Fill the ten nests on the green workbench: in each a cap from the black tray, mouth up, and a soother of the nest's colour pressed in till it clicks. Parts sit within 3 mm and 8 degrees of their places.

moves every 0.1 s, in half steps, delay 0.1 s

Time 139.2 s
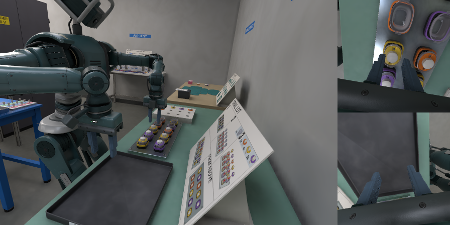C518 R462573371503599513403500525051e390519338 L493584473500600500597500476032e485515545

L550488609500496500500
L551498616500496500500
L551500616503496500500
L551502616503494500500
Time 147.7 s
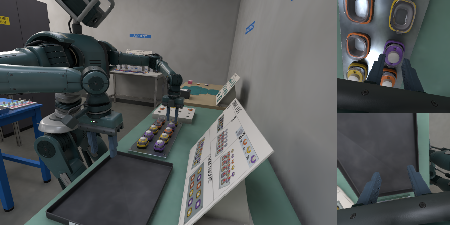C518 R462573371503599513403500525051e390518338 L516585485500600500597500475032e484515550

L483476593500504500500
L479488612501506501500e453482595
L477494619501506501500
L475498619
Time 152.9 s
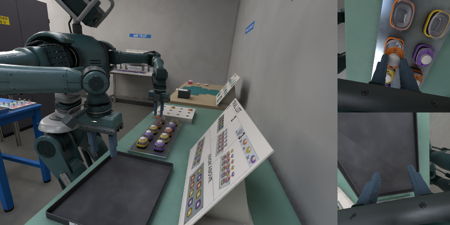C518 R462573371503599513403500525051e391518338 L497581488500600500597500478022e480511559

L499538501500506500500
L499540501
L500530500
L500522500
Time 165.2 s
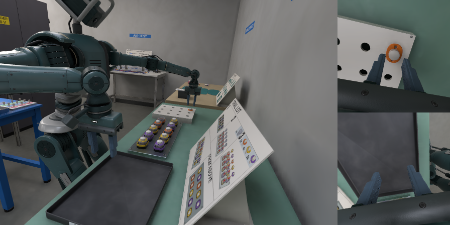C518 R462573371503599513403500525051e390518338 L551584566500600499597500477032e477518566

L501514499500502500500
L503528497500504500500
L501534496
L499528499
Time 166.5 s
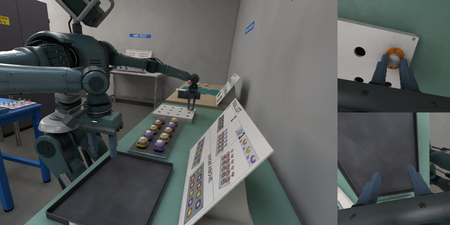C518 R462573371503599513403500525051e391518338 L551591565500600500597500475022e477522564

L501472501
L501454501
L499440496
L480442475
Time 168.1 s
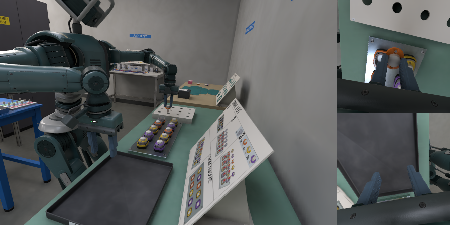C518 R462573371503599513403500525051e391517338 L507577514501600500597500478022e469508577

L466526460
L484518482
hold
hold
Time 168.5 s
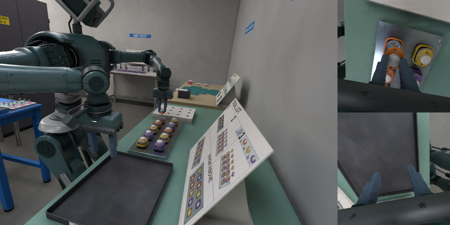C518 R462573371504599513403500525051e391518338 L501581507500600500597500478022e472510573

hold
L499520499500502500500
L497540500500504500500
L497542500
L500532500
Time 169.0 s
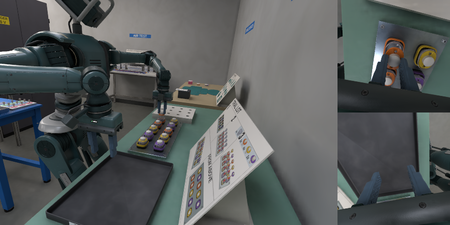C518 R462573371503599513403500525051e390518338 L501585506500600500597500476022e473512573

L500522500
L500516500
L500514500
L500516500
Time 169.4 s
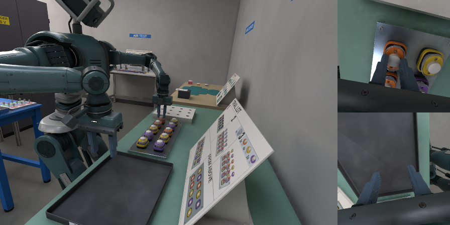C518 R462573371503599513403500525051e390518338 L501591506500600500597500476022e473515572

L500522500
L500524500
L500524500
L500520500
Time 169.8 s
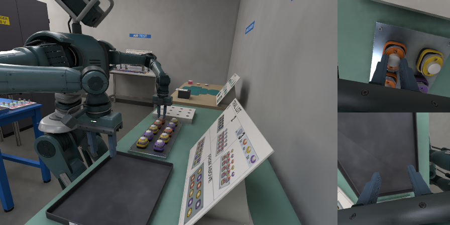C518 R461573371504599513403500525051e391518338 L501591506501600500597499476022e473515572

L499504501
L499490501
L500486500
hold
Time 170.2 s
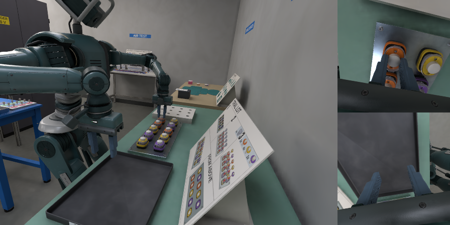C518 R462573371503599513403500525051e390518338 L501590507500600500597500476022e473515572

L500496500
hold
L500500500
L500508500
L500514500500500500510
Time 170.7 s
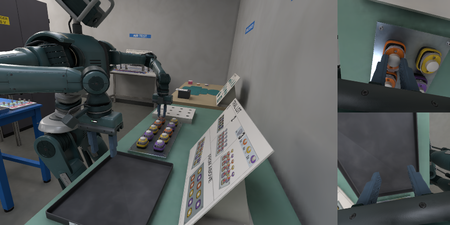C518 R462573371503599513403500525051e391518338 L501589506500600500597500476022e473514572

L500512500
hold
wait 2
L500498500
L500492500
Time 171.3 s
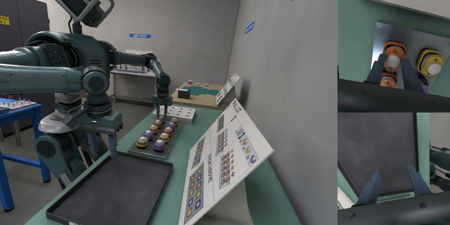C518 R462573371503599513403500525051e390518338 L501591506500600500597500476032e473515572

L500476500
L500460500
L501438504e493462510
L503420511500500500528
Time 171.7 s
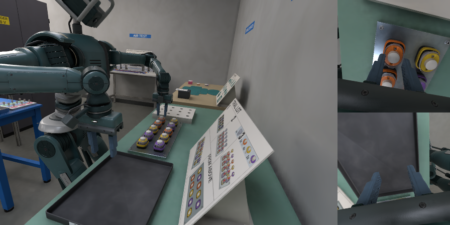C518 R462573371503599513403500525051e390518338 L501586506500600500597500476032e472513573

L506408531
L507412552501500501500
L510440578
L511474593
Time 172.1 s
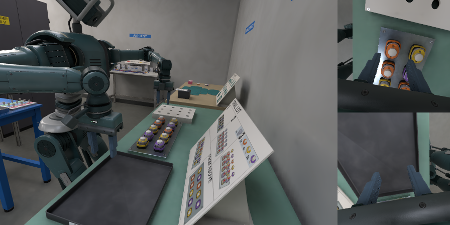C518 R462573371503599513403500525051e391517338 L502568513500600500597500476054e467504579

L510494583
L507498561
L503500531
L501500510
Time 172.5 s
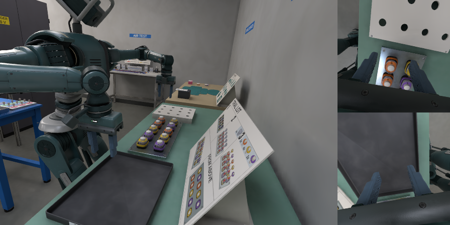C518 R462573371503599513403500525051e390517338 L503565528500600499597500476060e458504588

hold
hold
hold
hold
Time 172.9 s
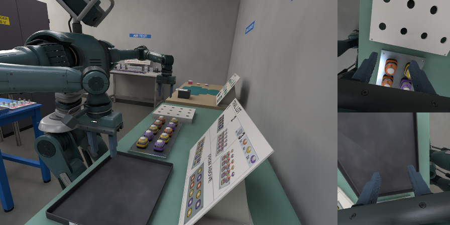C518 R462573371503599513403500525051e391517338 L503564530500600500597500476060e457505589

hold
hold
hold
hold
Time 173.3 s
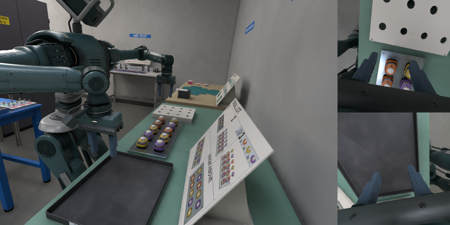C518 R462573371503599513403500525051e391517338 L503564530500600500597500476060e457505589

done
